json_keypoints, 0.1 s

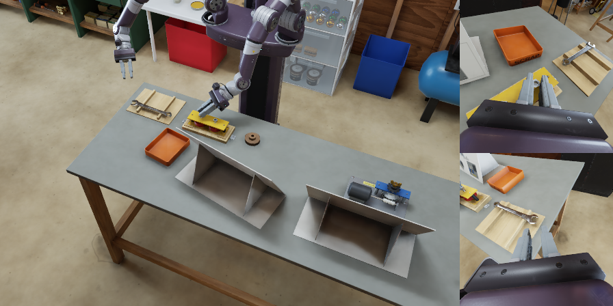R 466 -454 112, 67 46 -58, 57 -82 1, 23. L 526 -39 92, 59 -60 -55, -71 -70 0, 16. Base. Camera 1766 626 1452, -60 -26 -76, -40 92 1
{"right": {"points": [386.0, -509.9, 182.0, 453.8, -437.0, 111.8, 478.3, -472.0, 112.1]}, "left": {"points": [455.5, 32.2, 158.2, 513.0, -51.9, 92.3, 538.6, -26.7, 92.3]}, "base": [0.0, 0.0, 0.000]}

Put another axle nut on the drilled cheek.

{"right": {"points": [385.8, -509.9, 182.2, 453.6, -436.9, 111.9, 478.1, -471.9, 112.2]}, "left": {"points": [455.2, 32.2, 154.9, 518.3, -46.2, 88.9, 532.7, -32.0, 88.9]}, "base": [0.0, -0.1, 0.000]}
